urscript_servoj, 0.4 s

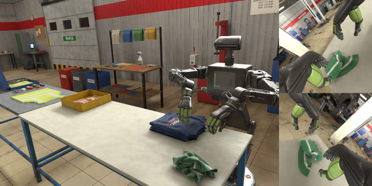R joints 97 12 -94 67 72 -51 36, 652 37 213, 13 6 -99, 88 46 14, 42, tips 15 18 125, 21 76 125, 4 76 125, -12 76 122, -27 78 110. L joints 80 39 -65 71 78 -61 -3, 661 208 209, 11 -7 -99, -85 51 -13, 42, tips 15 -18 124, 21 -75 125, 4 -75 125, -13 -76 122, -27 -78 109. Torso joints 398. Base. Camera 1607 640 729, -66 -69 -29, -71 71 -6
servoj([1.6853, 0.2085, -1.6443, 1.1672, 1.2548, -0.8853, 0.6250]) # right
rq_move(142) # right
set_thumb([0.015, 0.018, 0.125]) # right
set_index([0.021, 0.076, 0.125]) # right
set_middle([0.004, 0.076, 0.125]) # right
set_ring([-0.012, 0.076, 0.122]) # right
set_little([-0.027, 0.078, 0.110]) # right
servoj([1.3942, 0.6776, -1.1268, 1.2410, 1.3542, -1.0584, -0.0441]) # left
rq_move(143) # left
set_thumb([0.015, -0.018, 0.124]) # left
set_index([0.021, -0.075, 0.125]) # left
set_middle([0.004, -0.075, 0.125]) # left
set_ring([-0.013, -0.076, 0.122]) # left
set_little([-0.027, -0.078, 0.109]) # left
set_torso([0.398])
set_base([0.000, 0.000, 0.0000])

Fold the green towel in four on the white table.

servoj([1.6940, 0.2101, -1.6491, 1.1705, 1.2632, -0.8865, 0.6263]) # right
set_little([-0.027, 0.077, 0.110]) # right
servoj([1.4052, 0.6777, -1.1378, 1.2391, 1.3625, -1.0589, -0.0426]) # left
set_ring([-0.013, -0.076, 0.121]) # left
set_torso([0.355])
set_base([0.000, 0.000, 0.0006])
